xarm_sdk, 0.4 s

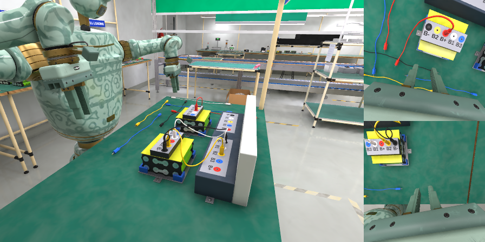R 370 -347 249, 15 3 -99, 19 -98 0, 21. L 418 198 180, 15 1 -99, 8 -100 0, 32. Base. Camera 752 -695 431, -29 86 -41, 95 32 1
right.set_servo_cartesian([370.1, -347.5, 249.4, 180.0, -8.9, 11.2])
right.set_gripper_position(159)
left.set_servo_cartesian([418.4, 197.8, 180.5, 179.9, -8.7, 4.8])
left.set_gripper_position(248)
base.move(0.0, 0.0, 0.0)

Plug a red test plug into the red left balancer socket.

right.set_servo_cartesian([370.3, -347.5, 249.3, 179.9, -8.8, 11.2])
left.set_servo_cartesian([399.8, 232.0, 161.1, 179.9, 7.6, -2.8])
